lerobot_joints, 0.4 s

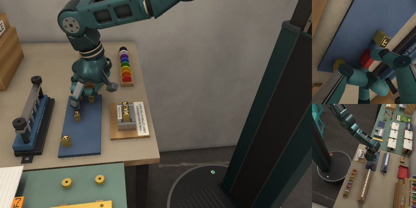R joints 34 37 35 -6 -90 -18, 493 -269 37, 36 -10 -93, 90 -23 37, 32, tips 0 29 106, 19 11 154, -19 11 154. Torso joints 805. Base. Camera 591 314 487, -40 -67 -62, -88 48 6
{"j1.pos": 33.7, "j2.pos": 37.2, "j3.pos": 35.5, "j4.pos": -6.3, "j5.pos": -89.8, "j6.pos": -18.3, "grip.pos": 21, "thumb_x.pos": 0.0, "thumb_y.pos": 29.0, "thumb_z.pos": 106.3, "index_x.pos": 18.6, "index_y.pos": 10.8, "index_z.pos": 153.8, "middle_x.pos": -18.8, "middle_y.pos": 10.9, "middle_z.pos": 153.8, "t1.pos": 804.9, "forward.pos": 0.0, "left.pos": 0.0, "turn_left.pos": 0.0}

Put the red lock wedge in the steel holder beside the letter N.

{"j1.pos": 33.6, "j2.pos": 35.3, "j3.pos": 41.9, "j4.pos": -6.3, "j5.pos": -94.4, "j6.pos": -18.7, "grip.pos": 11, "thumb_x.pos": 0.0, "thumb_y.pos": 29.0, "thumb_z.pos": 105.6, "index_x.pos": 6.5, "index_y.pos": 4.0, "index_z.pos": 148.4, "middle_x.pos": -7.7, "middle_y.pos": 4.6, "middle_z.pos": 149.3, "t1.pos": 804.8, "forward.pos": -0.2, "left.pos": 0.0, "turn_left.pos": 0.0}
